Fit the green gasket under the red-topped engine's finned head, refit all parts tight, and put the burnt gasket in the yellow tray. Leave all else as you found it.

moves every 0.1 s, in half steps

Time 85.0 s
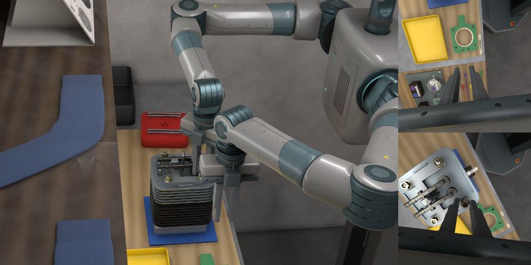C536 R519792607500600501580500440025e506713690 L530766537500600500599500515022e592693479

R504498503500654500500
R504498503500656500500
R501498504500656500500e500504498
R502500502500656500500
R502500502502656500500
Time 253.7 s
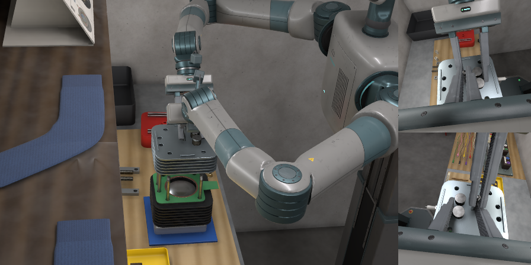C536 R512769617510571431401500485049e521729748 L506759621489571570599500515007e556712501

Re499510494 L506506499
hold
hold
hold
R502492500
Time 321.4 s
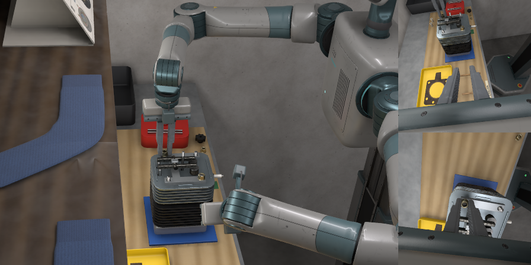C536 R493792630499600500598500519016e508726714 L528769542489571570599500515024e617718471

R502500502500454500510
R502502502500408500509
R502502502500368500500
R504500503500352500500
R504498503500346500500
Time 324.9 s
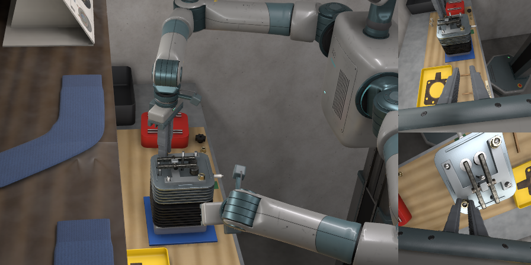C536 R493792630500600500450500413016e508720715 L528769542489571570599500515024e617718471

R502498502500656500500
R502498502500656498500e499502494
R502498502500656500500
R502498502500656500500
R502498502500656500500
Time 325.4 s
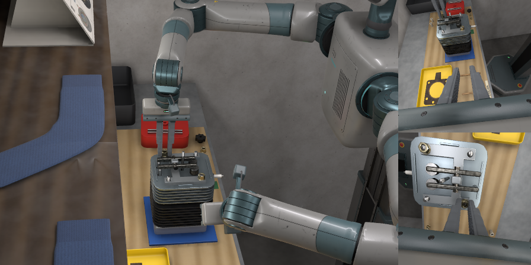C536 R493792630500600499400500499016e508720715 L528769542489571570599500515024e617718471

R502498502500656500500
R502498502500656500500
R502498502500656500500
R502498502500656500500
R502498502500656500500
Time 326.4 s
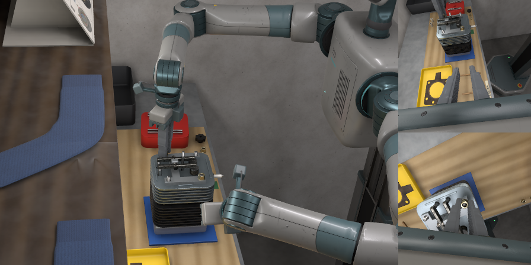C536 R493792630499600500548500588016e508724715 L528769542489571570599500515024e617718471

R502498502500656500500
R502498502500656500500
R502498502500628500500
R502498502500582500500
R502498502500540500500
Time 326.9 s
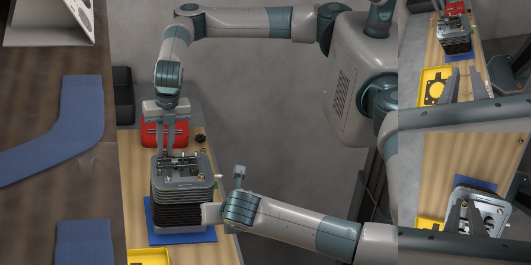C536 R493792630499600501598500522016e508727714 L528769542489571570599500515024e617718471

hold
hold
hold
R502498502500492500510
R502498502500454500509
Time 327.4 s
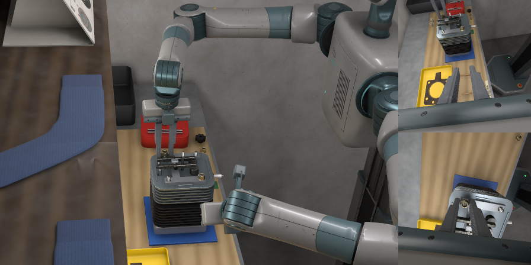C536 R493792630499600501598500520026e508727714 L528769542489571570599500515024e617718471

R502498502500410500500
R504498503498372500500
R503498505498354500500e498484500
R503498505498348500500
R501498504500346500500
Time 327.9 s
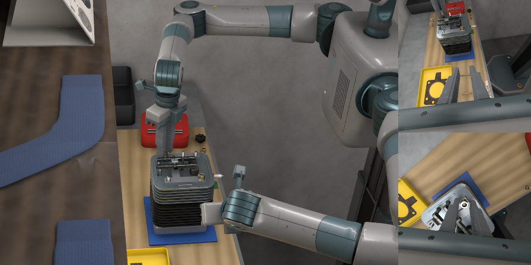C536 R493792631499600500550500587025e508725715 L528769542489571570599500515024e617718471

R502498502500344500500
R502498500500344500500
R502498500498344500500
R502498502498344500500
R502498502498344500500
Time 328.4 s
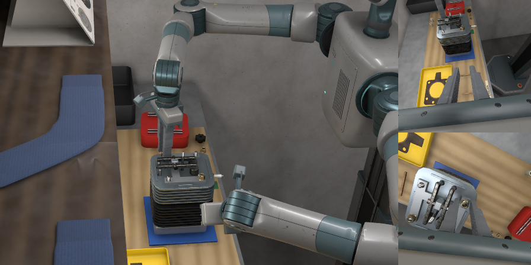C536 R493792630500600500450500587025e508723715 L528769542489571570599500515024e617718471

R504498503498344500500e498486498
R504498503498344500500
R504498503500344500500
R502498502500344502500
R502498502500344502500
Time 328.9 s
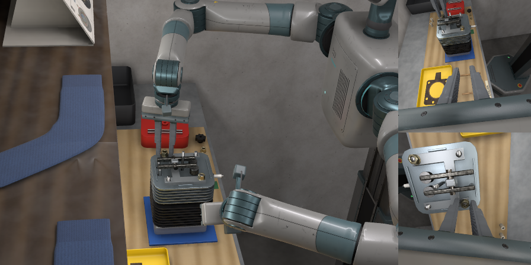C536 R493792630500600500400500501025e508721715 L528769542489571570599500515024e617718471

R502498502498344500500
R502498502498344500500
R502498502500344500500
R502498502500344500500
R504500503500344500500
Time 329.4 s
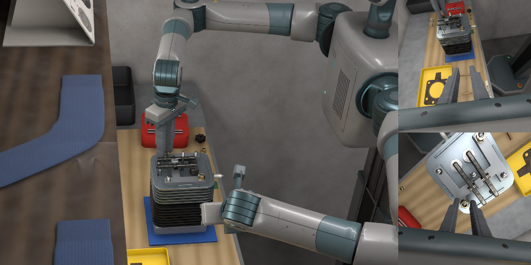C536 R493792630501600500449500414025e508720715 L528769542489571570599500515024e617718471

R503500505500346500500e499488496
R503500505500346500500
R501498504500344500500
R502496502500346500500
R502498502500382500500
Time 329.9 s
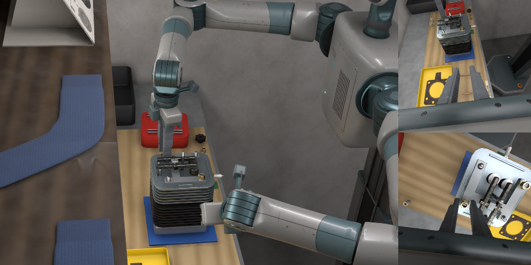C536 R493792630501600501538500408025e508718714 L528769542489571570599500515024e617718471

R502498502500430500475
R502498502500504500500
R502498502500570500500
R502498502500620500500
R502498502500644500500
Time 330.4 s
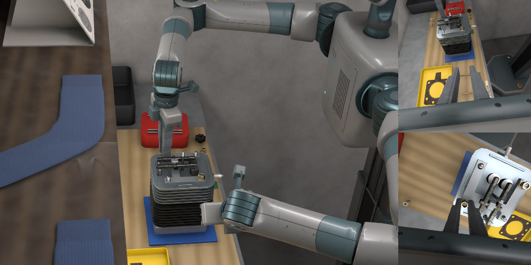C536 R493792630501600501529500404016e508718714 L528769542489571570599500515024e617718471

R502498502500652500500
R502498502500654500500
R502498502500656500500
R502498502500656500500e500500500
R502498502500656500500
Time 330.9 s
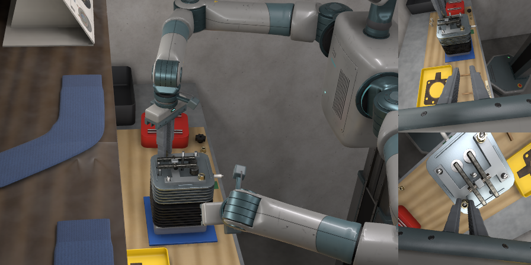C536 R493793630501600499433500426016e508720715 L528769542489571570599500515024e617718471

R502498502500656500500
R502498502500656500500
R502498502500656500500
R501498504500656500500
R501498504500656500500
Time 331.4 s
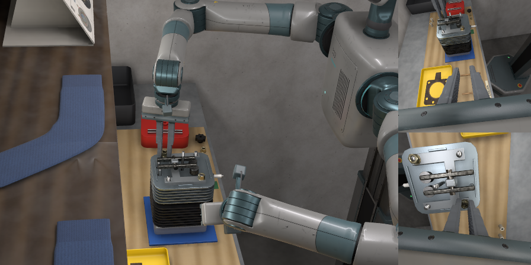C536 R493793630500600499402500520016e508721715 L528769542489571570599500515024e617718471

R501498504500656498500
R503498505500656498500
R504498503500656498500
R504498503500656500500
R504498503500656500500e499506492
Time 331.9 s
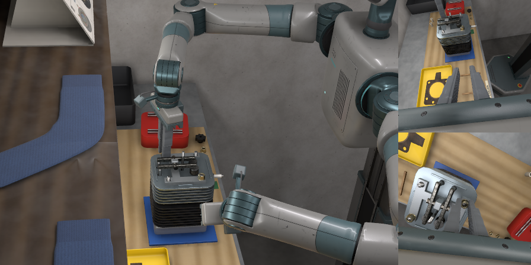C536 R493793630499600499468500595016e508723715 L528769542489571570599500515024e617718471

R504498503500656500500
R504498503500656498500
R504498503500656498500
R504498503500656498500
R504498503500654500500
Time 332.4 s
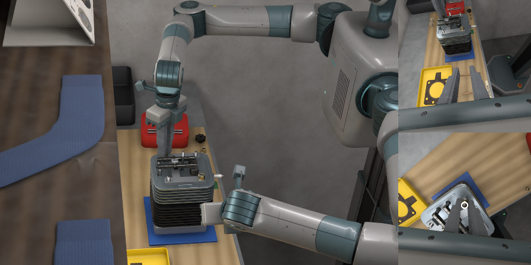C536 R493793630499600500565500576016e508725715 L528769542489571570599500515024e617718471

R504498503500654500500
R504498503500626500500
R504498503500582500500
hold
hold
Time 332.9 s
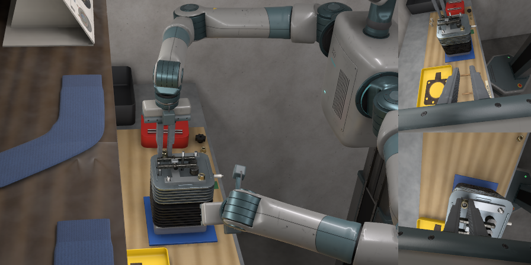C536 R493793631499600501598501520016e509727714 L528769542489571570599500515024e617718471

hold
R502498502500502500500
hold
R502498502500500500510
R502498502500472500509
R502498502500426500500
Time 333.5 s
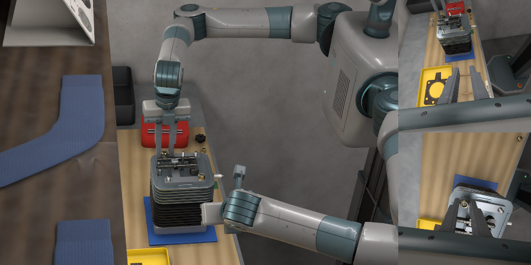C536 R493793630499600501597500525025e509728714 L528769542489571570599500515024e617718471

R502498502500384500500e498486500
R502498502500360500500
R502498502500350500500
R504498503500346500500
R504498503500344500500
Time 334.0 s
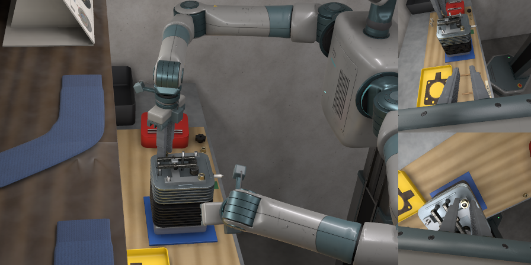C536 R493793630499600500538500592025e508725714 L528769542489571570599500515024e617718471

R502498502498344500500
R502498502498344500500
R502498502498344500500e498486498
R502498502500344500500
R502498502500344500500
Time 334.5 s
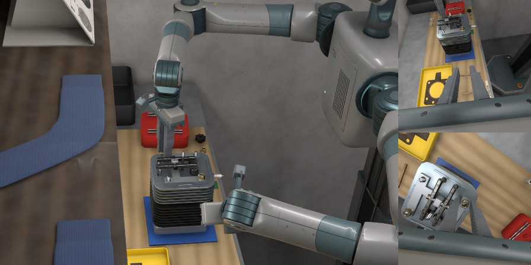C536 R493793630500600500440500580025e508723715 L528769542489571570599500515024e617718471

R504498503500344500500
R504498503498344500500
R502498502498344500500
R502498502498344500500
R502498502500346500500
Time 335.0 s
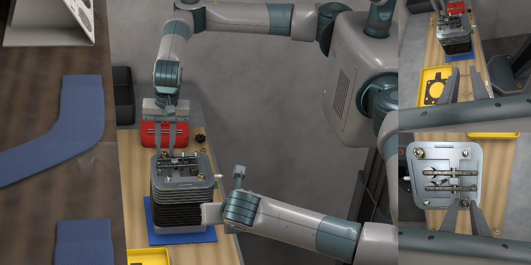C536 R493793630501600499401500488025e508721715 L528769542489571570599500515024e617718471

R502498502500346500500
R502498502500344500500e499490496
R502498502498344500500
R504498503498344500500
R503498505498344500500
